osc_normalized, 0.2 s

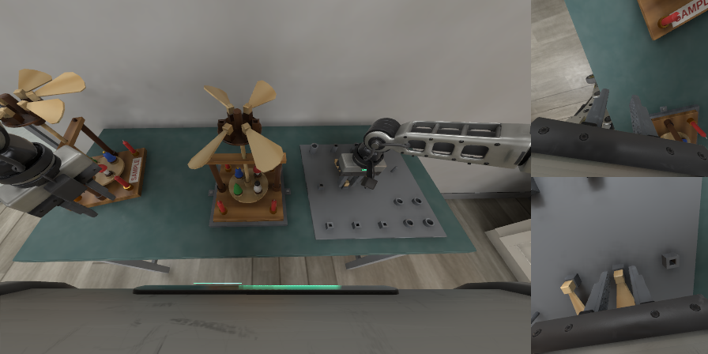R 411 -266 838, 0 0 -100, -2 100 0, 30. L 270 360 983, 0 0 -100, 89 -46 0, 34. Base. Head 0 57. Camera 110 0 1334, 55 0 -84, 0 -100 0

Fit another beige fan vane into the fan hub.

[-0.001, 0.000, -0.003, 0.000, 0.000, 0.000, 1.00, 0.000, 0.000, 0.000, 0.000, 0.000, 0.000, 0.39, 0.000, 0.000, 0.000, 0.000, 0.000]
